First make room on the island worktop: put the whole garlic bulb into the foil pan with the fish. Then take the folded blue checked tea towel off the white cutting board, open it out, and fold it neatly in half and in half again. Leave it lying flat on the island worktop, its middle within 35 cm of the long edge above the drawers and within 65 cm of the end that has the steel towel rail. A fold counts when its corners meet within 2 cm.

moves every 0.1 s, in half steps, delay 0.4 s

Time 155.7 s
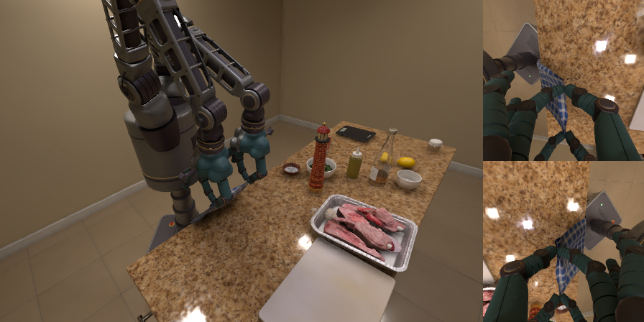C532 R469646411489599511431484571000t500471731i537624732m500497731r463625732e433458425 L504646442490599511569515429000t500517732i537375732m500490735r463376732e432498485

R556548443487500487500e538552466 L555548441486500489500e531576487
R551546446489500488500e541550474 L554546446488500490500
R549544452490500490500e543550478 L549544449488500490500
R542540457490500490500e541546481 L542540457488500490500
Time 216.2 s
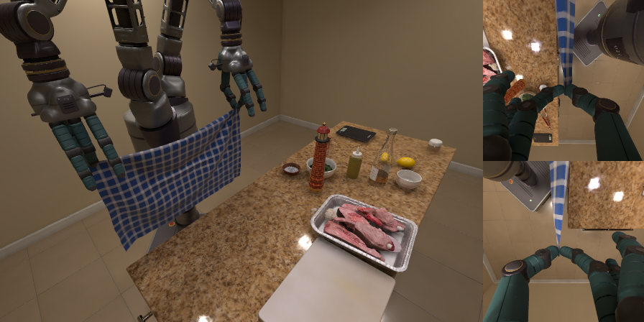C532 R386584393500600500570500428000t500474730i537624732m500502732r463624732e409434483 L493584500500600500430500572000t500518732i537376732m500491735r463376732e444442584

L497496503
hold
hold
hold
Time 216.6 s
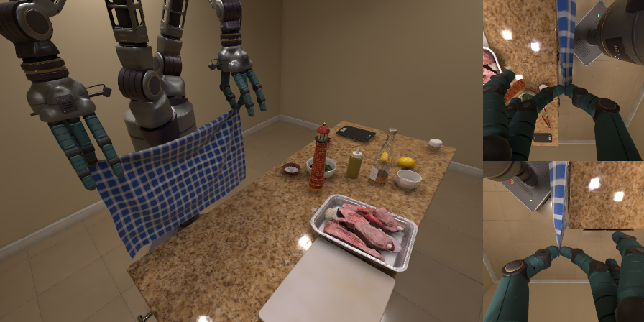C532 R386584394500600500570500428000t500474730i537624732m500502732r463624732e409434483 L493584500500600500430500572000t500518732i537376732m500491735r463376732e444442585

hold
hold
hold
hold
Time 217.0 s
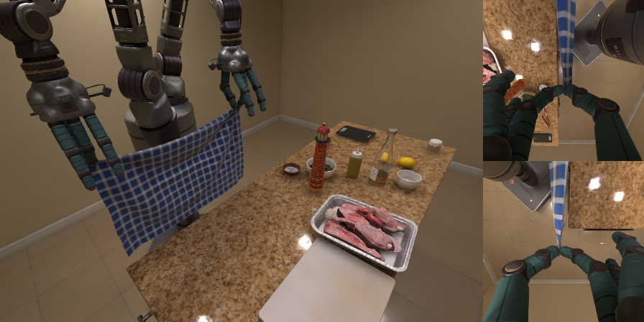C532 R386584394500600500570500428000t500474730i537624732m500502732r463624732e409434483 L493584500500600500430500572000t500518732i537376732m500491735r463376732e444442585

hold
hold
hold
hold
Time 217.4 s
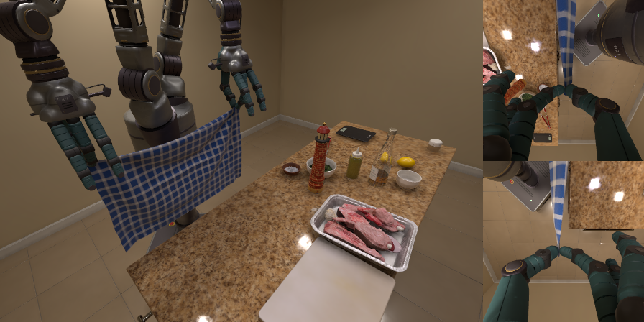C532 R386584394500600500570500428000t500474730i537624732m500502732r463624732e409434483 L493584500500600500430500572000t500518732i537376732m500491735r463376732e444442585

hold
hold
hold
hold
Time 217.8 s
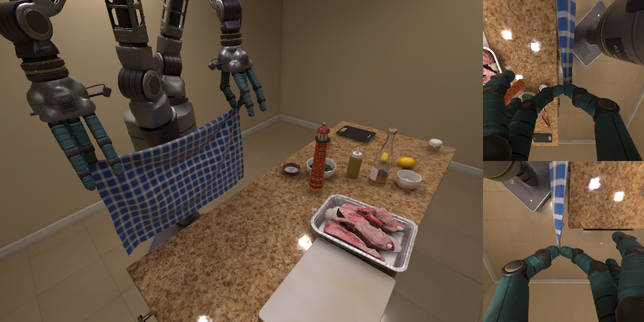C532 R386584394500600500570500428000t500474730i537624732m500502732r463624732e409434483 L493584500500600500430500572000t500518732i537376732m500491735r463376732e444442585

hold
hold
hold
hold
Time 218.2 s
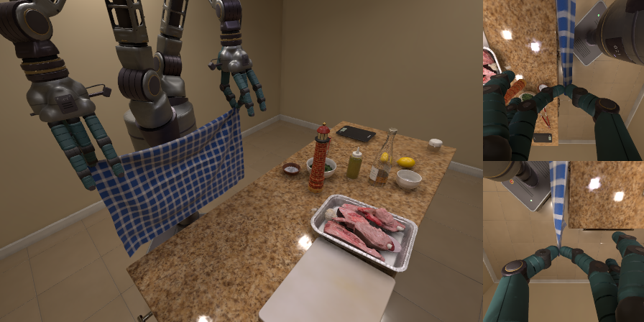C532 R386584394500600500570500428000t500474730i537624732m500502732r463624732e409434483 L493584500500600500430500572000t500518732i537376732m500491735r463376732e444442585

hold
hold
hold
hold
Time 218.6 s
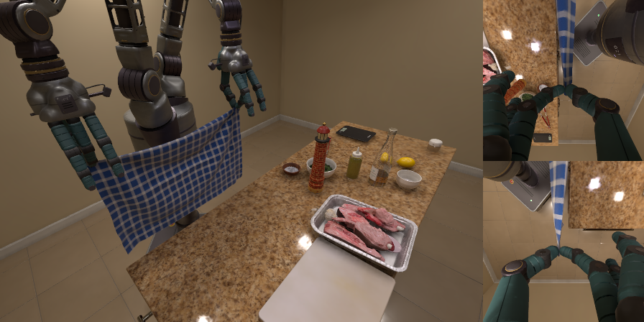C532 R386584394500600500570500428000t500474730i537624732m500502732r463624732e409434483 L493584500500600500430500572000t500518732i537376732m500491735r463376732e444442585

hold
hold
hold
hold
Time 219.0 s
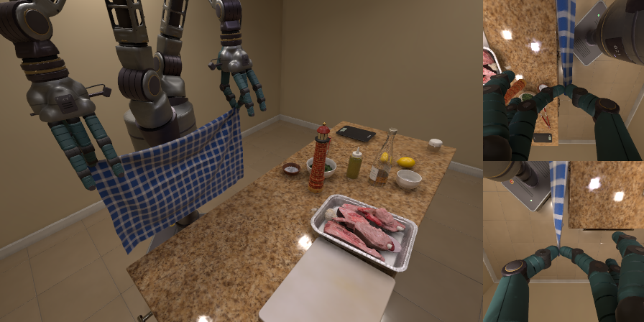C532 R386584394500600500570500428000t500474730i537624732m500502732r463624732e409434483 L493584500500600500430500572000t500518732i537376732m500491735r463376732e444442585

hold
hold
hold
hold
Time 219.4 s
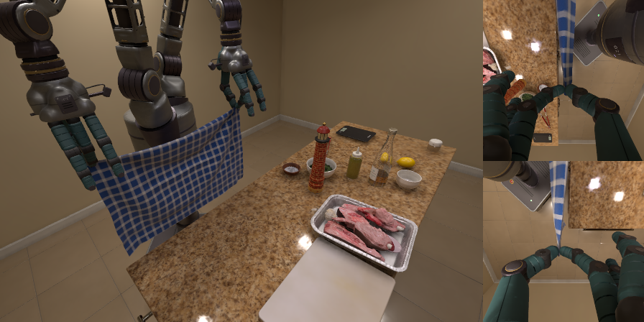C532 R386584394500600500570500428000t500474730i537624732m500502732r463624732e409434483 L493584500500600500430500572000t500518732i537376732m500491735r463376732e444442585

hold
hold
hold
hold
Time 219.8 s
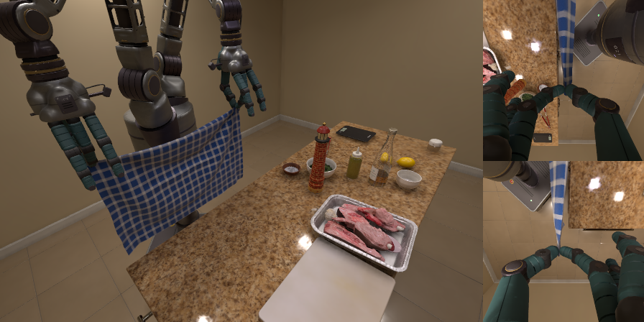C532 R386584394500600500570500428000t500474730i537624732m500502732r463624732e409434483 L493584500500600500430500572000t500518732i537376732m500491735r463376732e444442585

R496508502e504502488 L497508503
R496522502e500502477 L497522503
R496542502e492502462 L499542502
R500556497e486502450 L501556498
R508560486 L512562489
R524556473 L524556476
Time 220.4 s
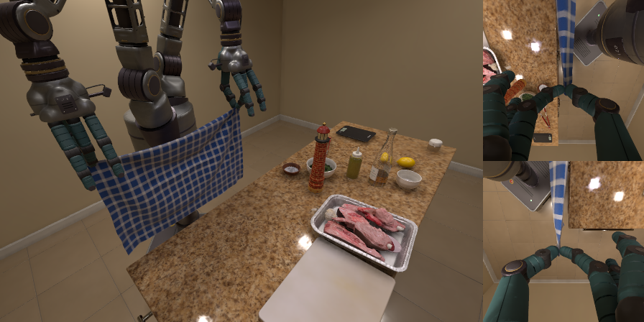C532 R386585394500600500570500428000t500474730i537624732m500502732r463624732e409434482 L493585500500600500430500572000t500518732i537376732m500491735r463376732e444442584

R541540456 L541540459
R554524446 L554524446
R562516439 L562518439
R563518438 L563520438
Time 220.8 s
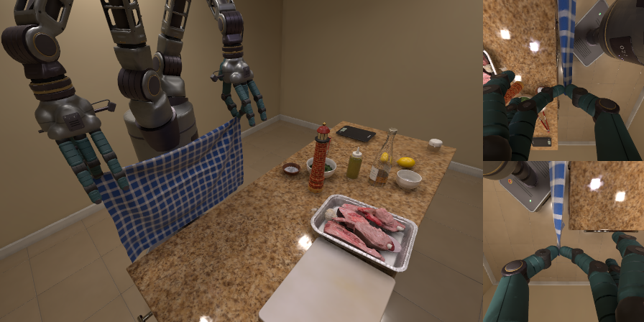C532 R386597392500600501570500428000t500474730i537624732m500502732r463624732e407434471 L494597499500600501430499571000t500518732i537376732m500491735r463376732e450445579

R563526435495500496500 L563526435495500496500
R564532433 L564530430
R565538432494500495500 L565536432495500493500
R566540430 L566540430493500492500
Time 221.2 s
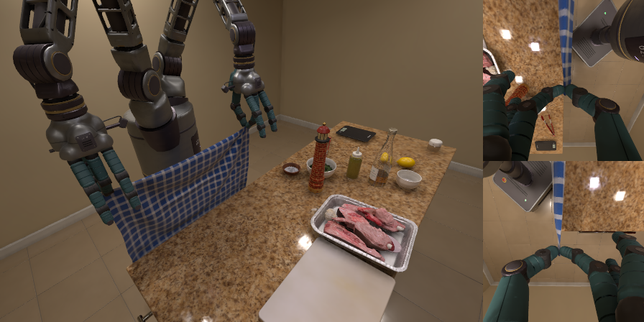C532 R397604381499600501570501428000t500474730i537624732m500502732r463624732e403437458 L505604488499600501430498572000t500518732i537376732m500491735r463376732e461452567

R568542431494500495500 L566542430
R568540431494500495500 L568540431493500492500
R568540431492498494500 L568542431
R566540430492498494500e493554420 L566540430493500492500
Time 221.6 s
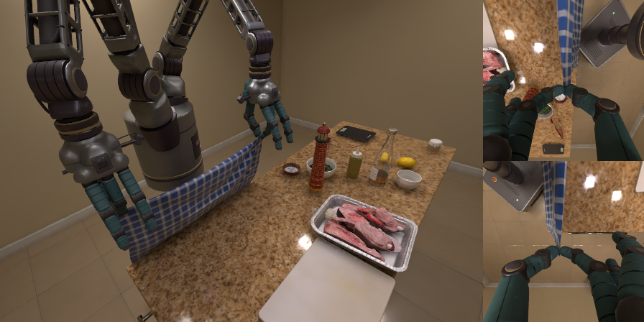C532 R411612366500600500569500428000t500474730i537624732m500502732r463624732e399443441 L519612473499600500430499572000t500518732i537376732m500491735r463376732e471463554

R566542430 L566542430493500492500
R564542430494500495500 L566540430493500492500
R566542430492500494500 L566540430493502492500
R563542435 L564540433493502492500
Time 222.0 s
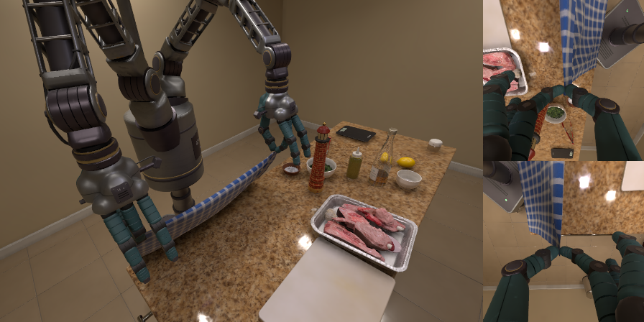C532 R427621351502600499569498428000t500474730i537624732m500502732r463624732e398452423 L534622458501600499430502571000t500518732i537376732m500491735r463376732e480478541

R549542449 L551542449
R528542469 L532544467
R501540496496500499500 L504542495
R481536518497500500500 L485536516497500497500
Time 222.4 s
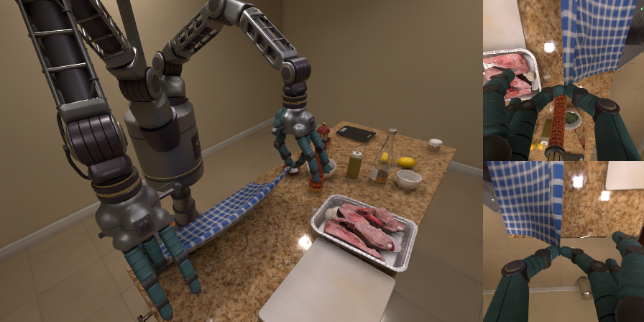C532 R441632335504600497569495428000t500474730i537624732m500502732r463624732e399465407 L549632442503600497430504572000t500518732i537376732m500491735r463376732e487496528

R476526524 L480524525498500499500
R479518519498500499500 L484516520
R490508510500500500500 L490506510500500500500
hold
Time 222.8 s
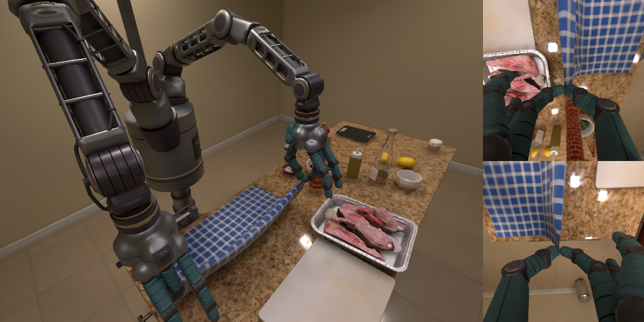C532 R449642327504600497569495428000t500474730i537624732m500502732r463624732e403475398 L557642434504600496431505572000t500518732i537376732m500491735r463376732e490511521

hold
hold
L497496503
hold
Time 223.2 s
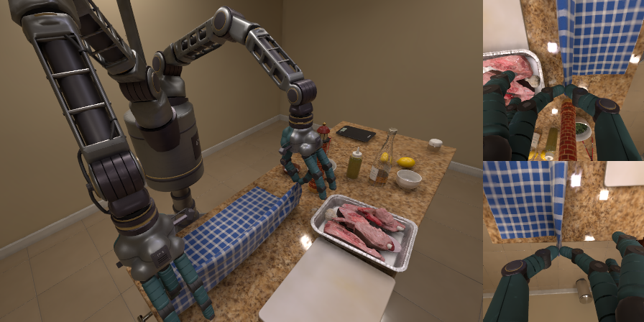C532 R446647331504600496569494428000t500474730i537624732m500502732r463624732e402476397 L554647438504600496431506572000t500518732i537376732m500491735r463376732e491509523

R497494500
hold
hold
hold
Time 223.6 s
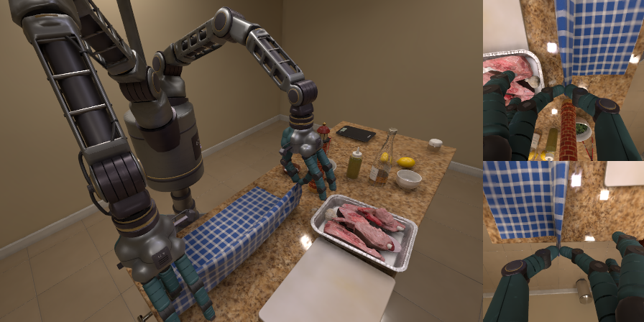C532 R446647331504600496569495428000t500474730i537624732m500502732r463624732e403476397 L554647438504600496431505572000t500518732i537376732m500491735r463376732e491509522

hold
hold
hold
hold
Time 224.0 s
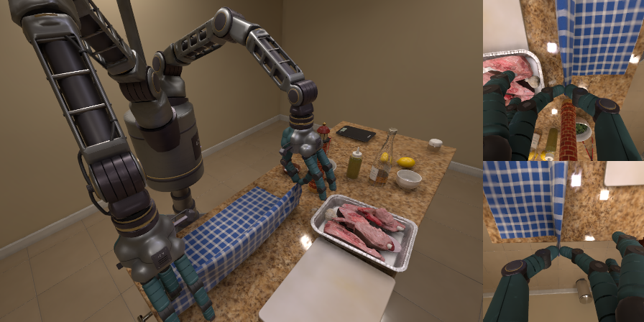C532 R446647330504600496569495428000t500474730i537624732m500502732r463624732e402476397 L554647438503600496431505572000t500518732i537376732m500491735r463376732e491509522

hold
R490498510 L490498510
R482500519502500501500 L481500521502500501500e503500505
R467502532503500503500 L467502535503500503500e504490511
R455506543503500505500 L456506545505500504500
R449514551506500505500e487502497 L450512550506500505500
R449520551506500505500 L447520550505500507500
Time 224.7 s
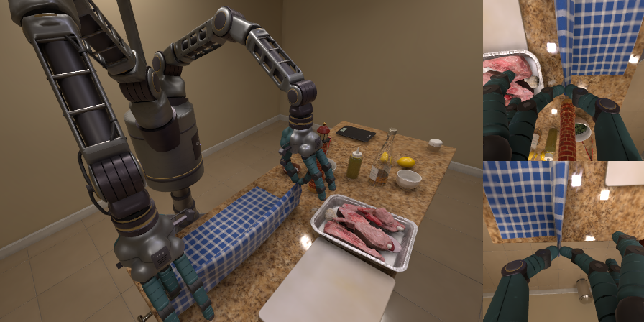C532 R445647331503600497569495428000t500474730i537624732m500502732r463624732e402475397 L553648439503600497431505572000t500518732i537376732m500491735r463376732e490509523

R450528547506500505500 L451528548507500508500
R452534546506500505500 L452532546507500508500
R455536546507500508500 L456536545507500508500
R458536543505500507500 L458536543506500505500
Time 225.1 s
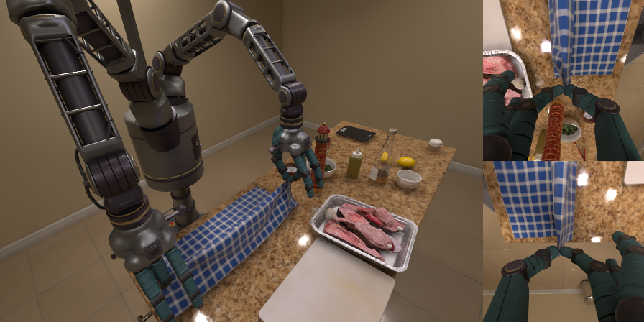C532 R436650340500600500569499428000t500474730i537624732m500502732r463624732e400473398 L544650448501600500431501572000t500518732i537376732m500491735r463376732e490503527

R460536540506500505500 L461538538506500505500
R463538537505500504500 L464538535506500505500
R466538529503500505500 L467538532
R472540529 L469538529502500504500
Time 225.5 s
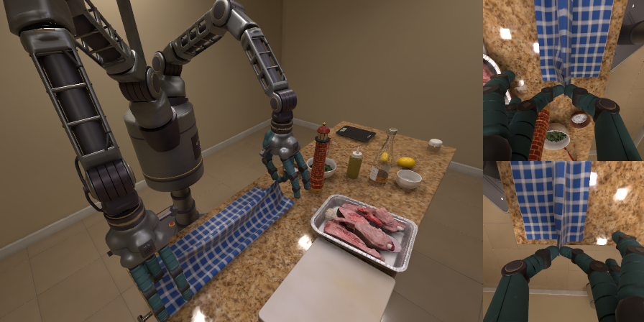C532 R426658350496600504569505428000t500474730i537624732m500502732r463624732e399475397 L534658457497600503430495572000t500518732i537376732m500491735r463376732e490500529

R472538529503500503500 L470538527503500505500
R472536529503500503500 L473536527
R475528521502500504500 L477530522503500503500
R485518516 L485518516
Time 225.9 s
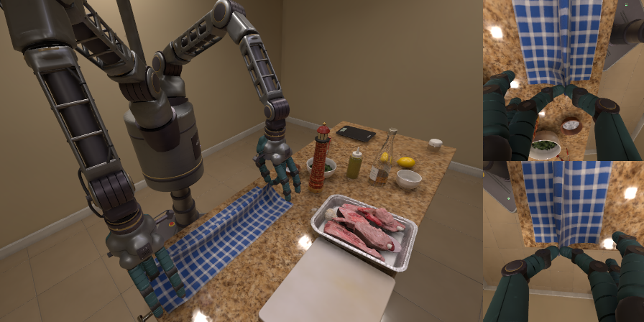C532 R419667357494600507569509428000t500474730i537624732m500502732r463624732e400479394 L526667464494600506431491572000t500518732i537376732m500491735r463376732e491501529

R492506509 L492506509
hold
L497496503
hold
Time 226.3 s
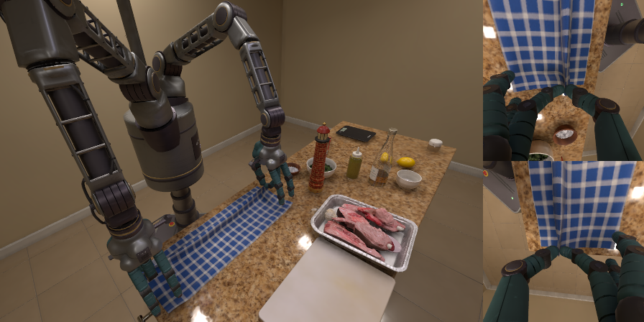C532 R414675362492599509569512429000t500474730i537624732m500502732r463624732e400484390 L521675469492599508431488571000t500518732i537376732m500491735r463376732e492504528

hold
hold
R499498502
L499498502
R499498502
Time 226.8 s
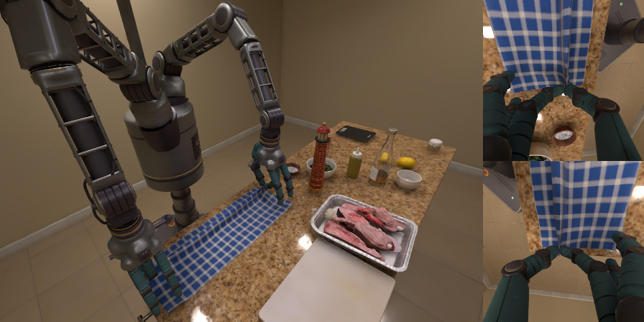C532 R413676362491599509569512429000t500474730i537624732m500502732r463624732e401485390 L521676470492599509431488571000t500518732i537376732m500491735r463376732e492505528

L499496502
hold
hold
hold
hold
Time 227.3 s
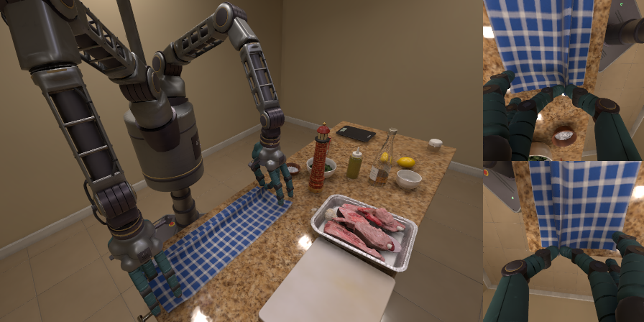C532 R413676362491599509569512429000t500474730i537624732m500502732r463624732e401485389 L521676469492599509431488571000t500518732i537376732m500491735r463376732e492505528

R496496505505500504500e495514491 L496496505505500504500
R495496506508500506500e500518487 L496496505508500506500
R497504500e506520487 L497504500
R501514498498500499500e503520487 L501514498498500499500
R505522494488500490500 L508522493489500488500
R512522489479500481500 L513524487479500481500
